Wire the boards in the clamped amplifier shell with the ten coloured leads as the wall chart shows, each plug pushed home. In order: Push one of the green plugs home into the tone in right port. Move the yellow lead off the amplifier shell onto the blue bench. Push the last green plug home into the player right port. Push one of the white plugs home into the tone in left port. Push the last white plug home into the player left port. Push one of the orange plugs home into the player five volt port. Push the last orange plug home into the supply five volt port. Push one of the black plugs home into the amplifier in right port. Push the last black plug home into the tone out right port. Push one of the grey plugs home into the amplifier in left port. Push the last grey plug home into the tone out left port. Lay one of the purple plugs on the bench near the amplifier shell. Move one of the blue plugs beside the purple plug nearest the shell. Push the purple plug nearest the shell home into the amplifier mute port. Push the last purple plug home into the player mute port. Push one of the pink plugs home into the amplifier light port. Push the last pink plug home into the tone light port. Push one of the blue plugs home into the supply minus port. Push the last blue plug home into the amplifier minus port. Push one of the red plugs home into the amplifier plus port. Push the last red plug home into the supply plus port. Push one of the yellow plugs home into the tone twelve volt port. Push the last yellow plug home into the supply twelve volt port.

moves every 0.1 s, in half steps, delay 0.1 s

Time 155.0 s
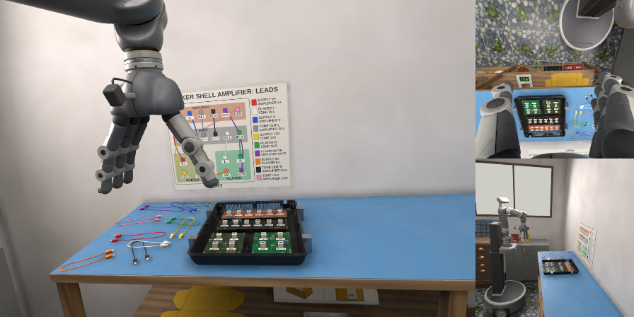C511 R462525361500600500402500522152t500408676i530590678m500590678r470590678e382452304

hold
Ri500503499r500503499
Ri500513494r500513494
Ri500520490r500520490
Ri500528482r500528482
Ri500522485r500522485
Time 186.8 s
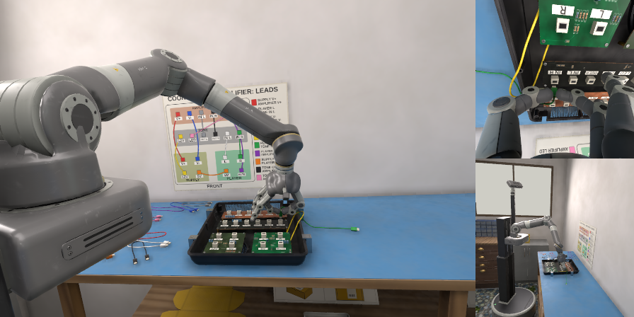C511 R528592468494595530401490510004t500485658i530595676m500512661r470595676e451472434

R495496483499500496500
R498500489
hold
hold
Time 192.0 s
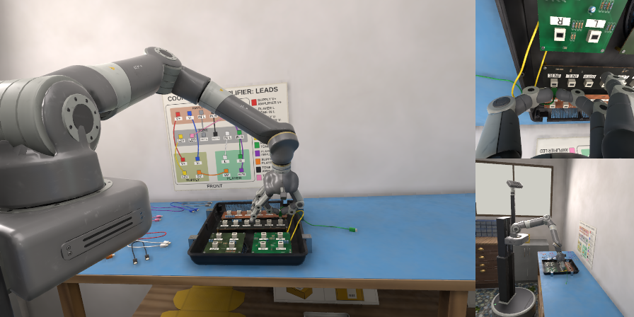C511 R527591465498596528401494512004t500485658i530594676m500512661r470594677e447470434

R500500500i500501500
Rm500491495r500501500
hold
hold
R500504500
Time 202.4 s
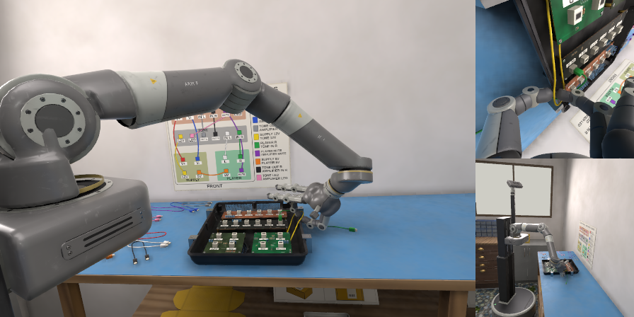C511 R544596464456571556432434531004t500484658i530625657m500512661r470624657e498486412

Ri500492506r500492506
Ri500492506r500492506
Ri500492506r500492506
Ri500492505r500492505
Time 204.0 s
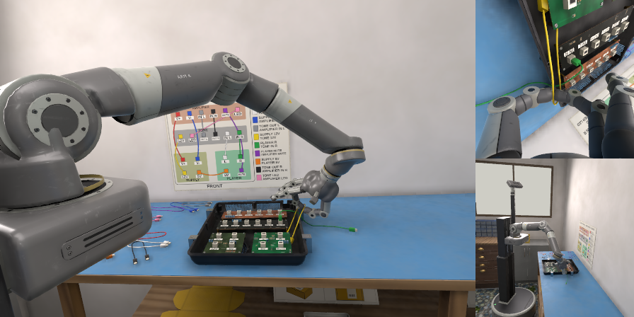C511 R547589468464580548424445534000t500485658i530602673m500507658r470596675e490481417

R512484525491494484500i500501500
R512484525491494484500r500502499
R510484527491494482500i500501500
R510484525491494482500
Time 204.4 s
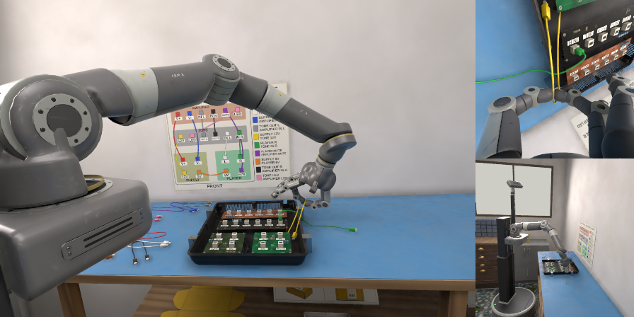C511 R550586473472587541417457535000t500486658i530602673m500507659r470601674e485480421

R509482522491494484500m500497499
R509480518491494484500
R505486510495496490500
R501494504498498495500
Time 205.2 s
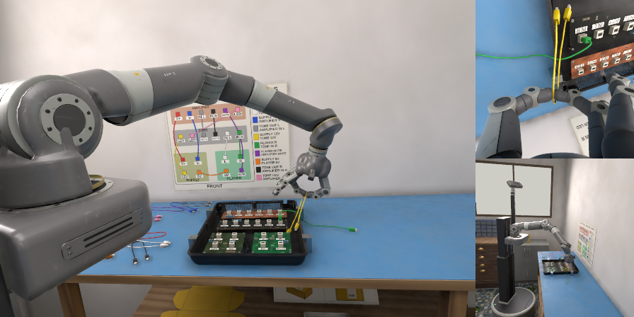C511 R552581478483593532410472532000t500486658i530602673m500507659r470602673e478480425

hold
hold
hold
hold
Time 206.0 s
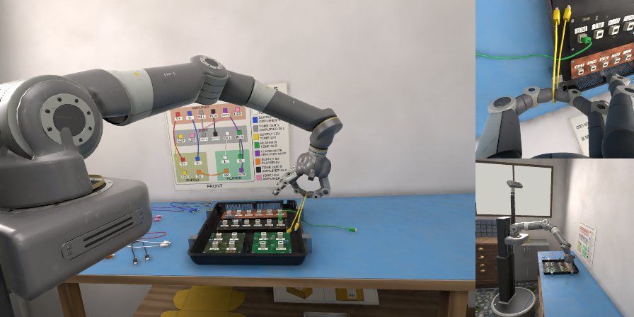C511 R552581478483593532410472532000t500486658i530602673m500507659r470602673e478479425

R490468486493494491500
R490458481489492490500
R488450479488490487500t500503498
R488446475489490488500t500504498i500498501m500496499r500498501
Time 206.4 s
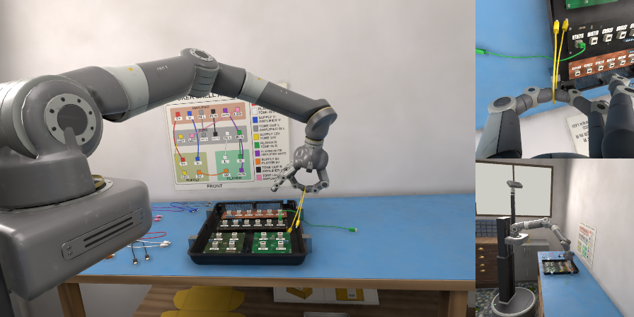C511 R551574475488596527407480530000t500486658i530602673m500507659r470602673e471473427

R487444472489490488500i500496502m500495498r500497501
R487440470491492488500t500505497i500495502m500494497r500496502
R488440468491492490500t500506497i500495502m500493497r500496502
R489442466493492491500m500492496r500496502
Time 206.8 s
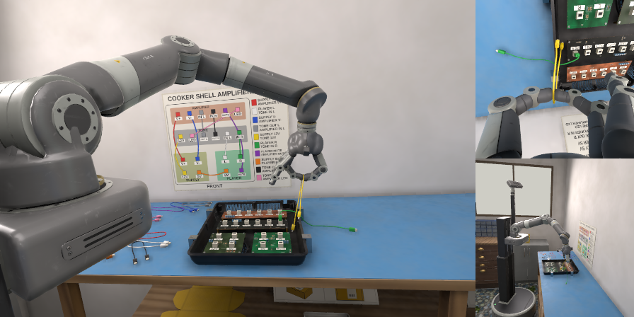C511 R548561469495598520403491524000t500486658i530599674m500507658r470599674e461464429

R493444466494492492500i500498501e465470498
R500448464494494494500
R509458463494494494500
R520470462494494494500r500499500
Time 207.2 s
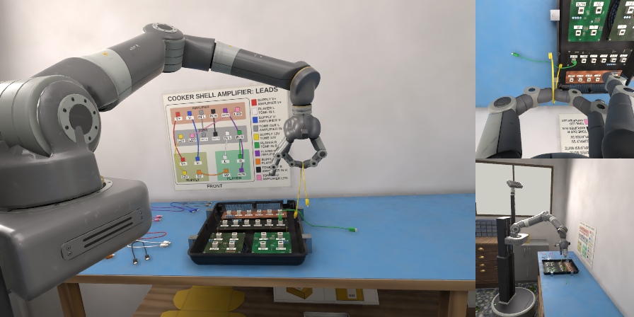C511 R547550462501599516402498519000t500486658i530596676m500507658r470596676e453457428

R529478459494496494500i500499500m500494497
R542486460494498494500t500503498m500496499
R553494459494498492500i500502499m500497499r500503499
R560500455494498492500i500505498r500505498
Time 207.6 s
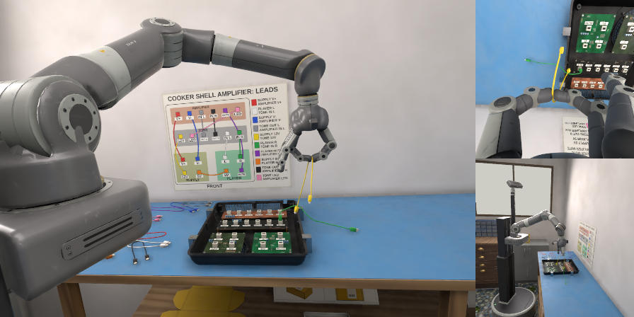C511 R552544453505599512401503515000t500486658i530595676m500507658r470595676e454455427

R565504453494500492500i500506498r500505498
R573506449495500490500t500504498i500502499m500496499r500502499
R577506449495500490500t500505498i500499501m500495498r500499500e546528495
R580506448495502490500t500504498i500497501m500496499r500497501e549532494
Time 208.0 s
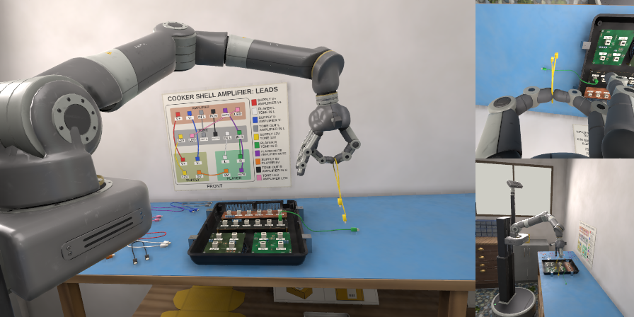C511 R568544442512599507402511514000t500486658i530600674m500507658r470599674e463458425

R582508448496502488500t500505497i500497501m500495498r500497501
R580508448496500488500t500504498r500498501
R580508448496500488500t500505497i500498501
R579508451496502488500m500494497r500499501
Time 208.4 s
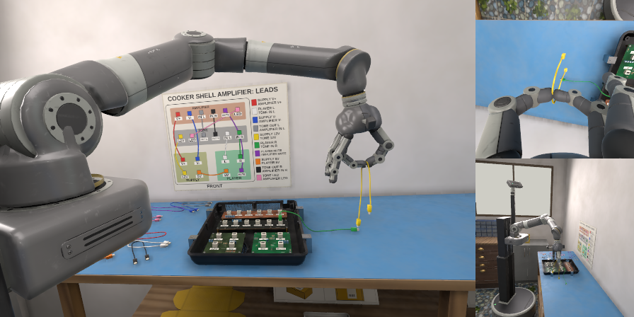C511 R586546430519598503403519514000t500486658i530596676m500507659r470596675e475465422

R573510454495500490500t500506497m500493497
R567512460497500490500t500506496m500492496
R561516466497500490500r500499500
R554518472496500492500
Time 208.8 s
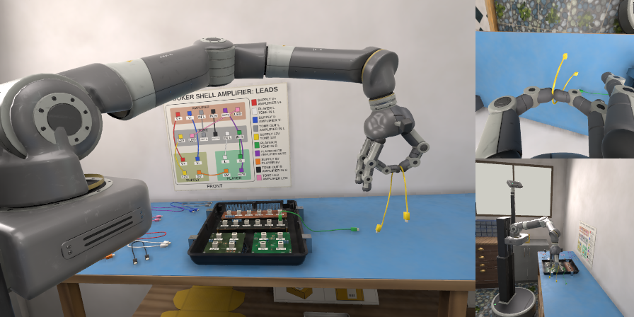C511 R603548419526596500404526513000t500486658i530595676m500507658r470596676e487471417

R550522479496500492500
R545522482496500492500t500505497m500493497
R539524484t500506497
R532524486498500495500t500505497
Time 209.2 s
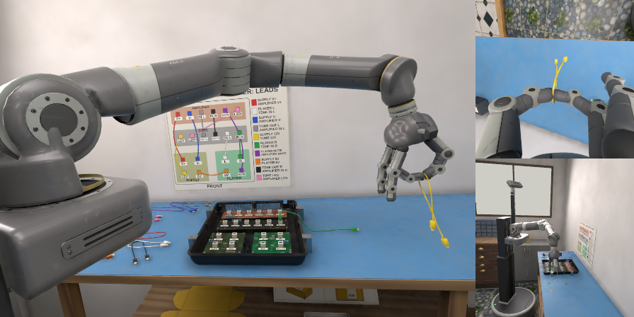C511 R615553414531595497406531512000t500486658i530595676m500507658r470595676e495478412

R525526490m500494498
R515526495499500496500t500504498m500495499
R508528496t500503498i500502499m500497499r500502499
R498528499500500500500i500504498r500504498
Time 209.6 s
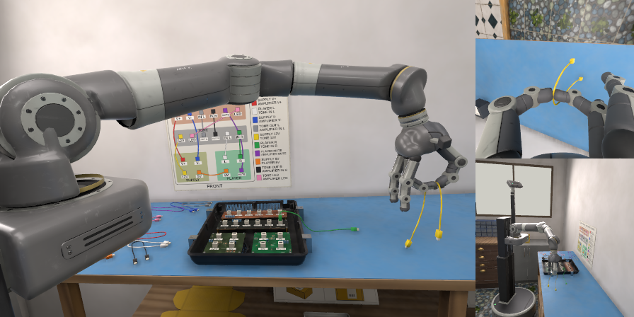C511 R621559412533594495407533512000t500486658i530595676m500507658r470595676e500483409

R489530500t500503498i500505497m500497499r500506498
R482528502501500504500i500505497r500505498
R475526504502500507500i500504498r500504498
R469526504501500509500
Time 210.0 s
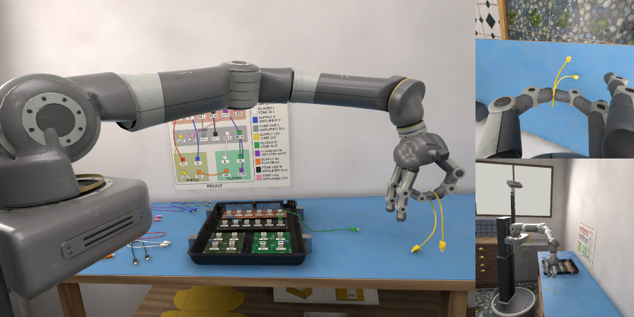C511 R619565412532595495406532512000t500486658i530599674m500507659r470600674e499486410

R465526504502500511500
R459528507502500513500i500501500
R456530506501500515500
R455532508503500516500
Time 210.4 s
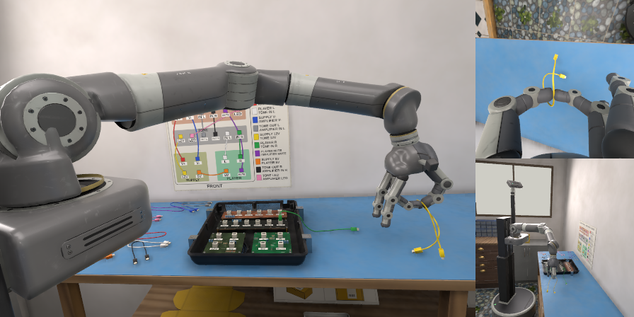C511 R611572413524597497404524512000t500486658i530602673m500507659r470602673e497485412

R453536507502500518500
R454538505502500518500e499512502
R453538507502500518500
R453538507502500518500i500499500
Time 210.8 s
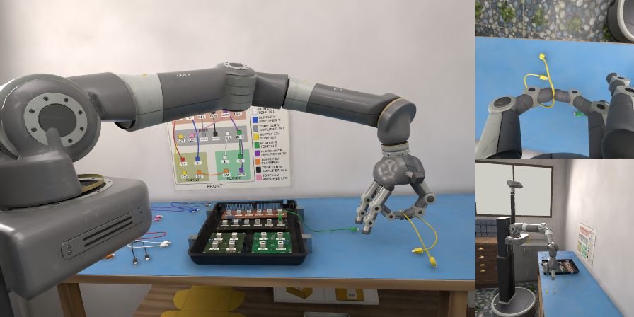C511 R600580414512599499402512513000t500486658i530603673m500507659r470602673e496487413

R456538504502500520500m500496499
R461542503502500520500m500497499
R465542504502500518500t500504498i500499500m500496499r500499501
R466542505503500516500t500503498m500497499
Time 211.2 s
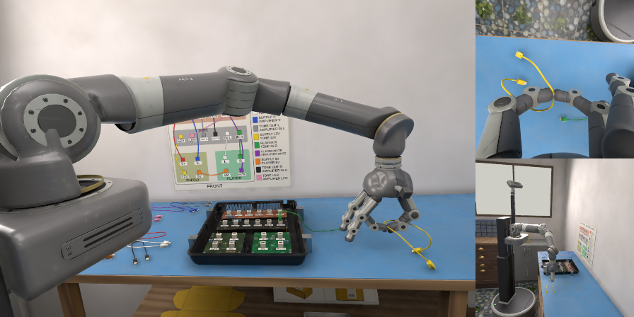C511 R590588416498600500401498513000t500486658i530601673m500507659r470602673e497489412

R469542504503500516500i500501500
R471540503502500513500r500500499
R476536502503500510500r500501499
R482528502502500507500
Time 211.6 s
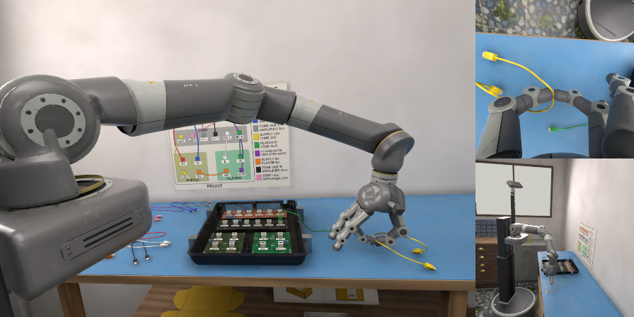C511 R583598417487599501402487513000t500486658i530602673m500507659r470601673e500494410

R487520502500500506500
R491514501
R496508501
hold
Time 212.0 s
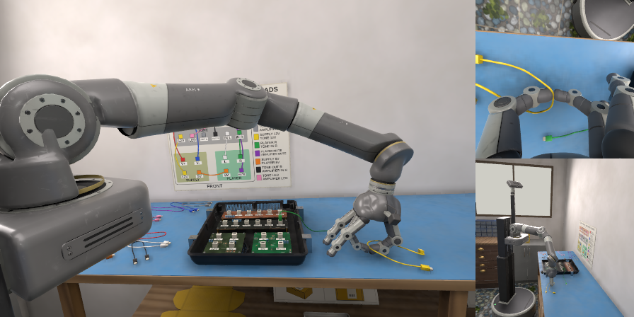C511 R580603417483598502402483513000t500486658i530602673m500507659r470602672e501496410

R498500499
hold
hold
hold
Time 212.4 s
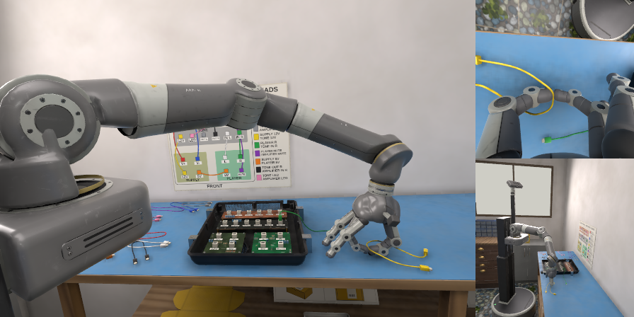C511 R579603417483598502402483513000t500486658i530602673m500507659r470602672e500496410

hold
hold
hold
R506498500t500502498i500501499m500498499r500501499
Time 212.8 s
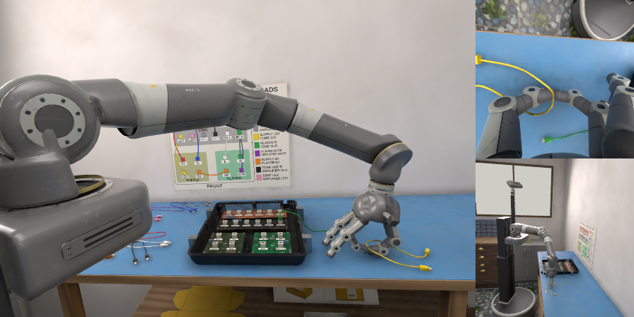C511 R579603417483598502402483513000t500486658i530602673m500507659r470602672e500496410

R513498498t500495499i500509495m500507501r500509495
R516498497t500485500i500516489m500519502r500515490
R514498496t500481502i500519487m500524502r500516489
R509498499t500484502i500515489r500514490
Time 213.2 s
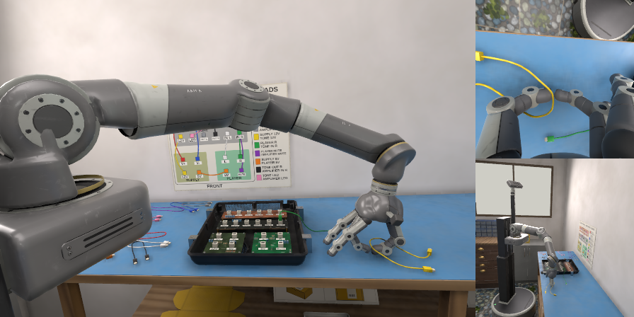C511 R582603417483598502402483513008t500482658i530610668m500513659r470610668e502497408

Rm500510500
Rr500505496
R500498500i500502498
R500492500t500499499r500501499
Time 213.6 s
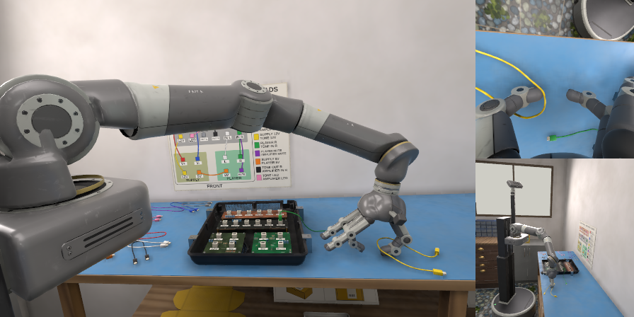C511 R583603417483598502402483512041t500467659i530623659m500531660r470624658e503498407

R502482501r500503497
R503468503
R503456503r500503497
R503452503
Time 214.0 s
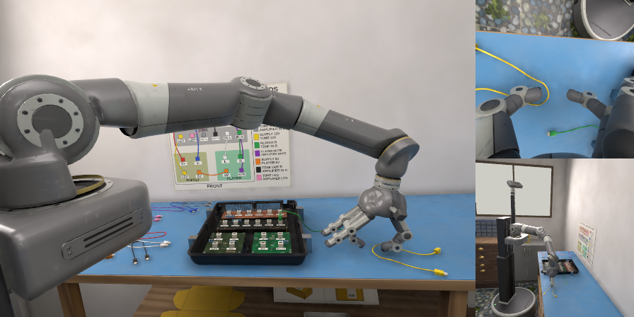C511 R583599417483599502402483513042t500466658i530623659m500531660r470623659e503495407

R503454503
R501464503
R501476503
R502490501
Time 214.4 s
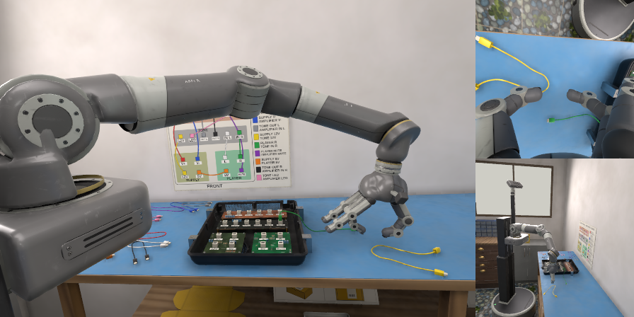C511 R584589418483599502402483512042t500466658i530623659m500531660r470622659e502489407

hold
hold
hold
hold
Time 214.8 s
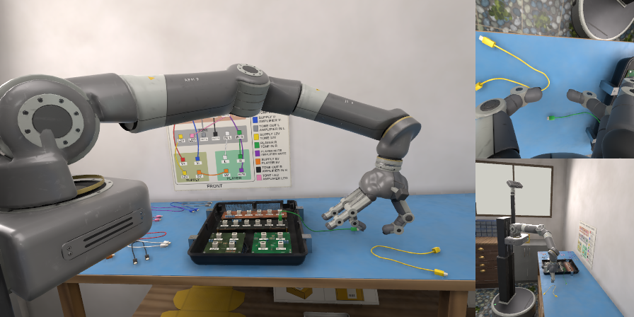C511 R584588418483598502402483513042t500466658i530623659m500531660r470622659e503489407

hold
hold
hold
R499494502497494501500t500503500i500502498m500498500r500502498
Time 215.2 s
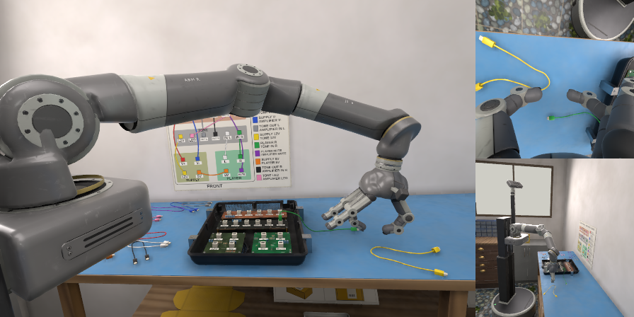C511 R584588418483598502402483513042t500466658i530623659m500531660r470622659e503489407

R498486506494486500500t500511500m500489500
R499476510489474500500t500513500m500488500
R498468516485464499500t500511500m500488500r500503497
R498462523480452497500t500508499m500494499
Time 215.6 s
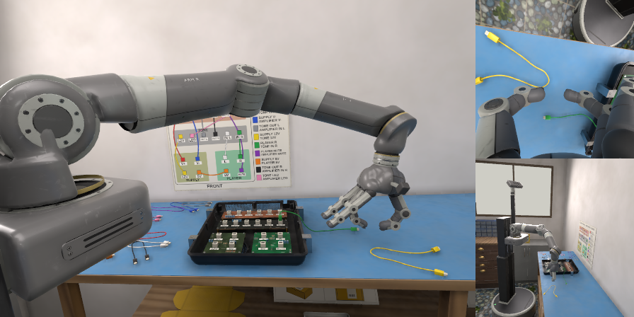C511 R584585419483598496402483502027t500473658i530622659m500524661r470621660e502489407

R494460528476444496500t500496499i500502498m500498499
R492466535475440491500t500498498i500500499m500495497r500502498
R492476542477440488500t500502500i500503497m500499500r500504496
R492488548477440486500
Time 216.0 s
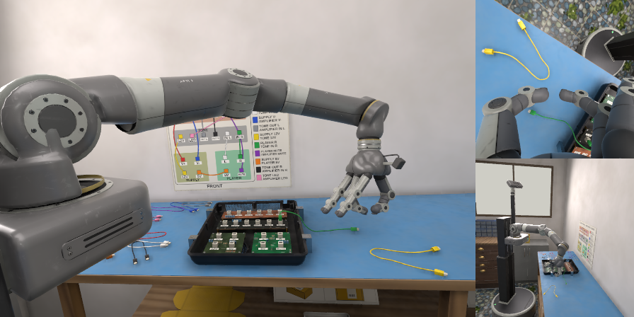C511 R583577424493596474408484465018t500476658i530621660m500518659r470620661e495490414

R490500554479438482500t500502500i500505496m500499500r500504496
R489508555479438480500t500503498i500501499m500495498r500502499
R486510557483440477500t500501500i500504496m500500501r500503497e389536563
R486510557488440475500i500502498r500505496e380538558
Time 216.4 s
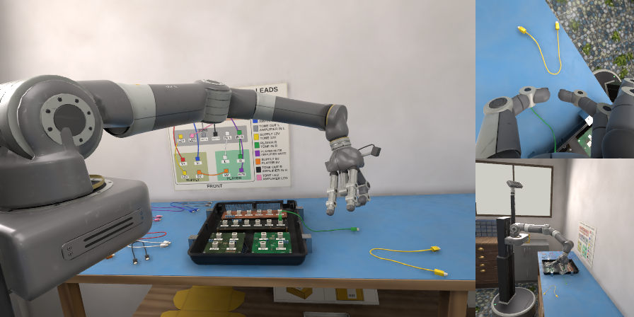C511 R582576435520590462432485428012t500480657i530622659m500515659r470620661e477494428

R490510554490438475500e378538544
R490516547492442476500i500501499
R492526542495450477500m500501500r500501499
R494540534498462480500
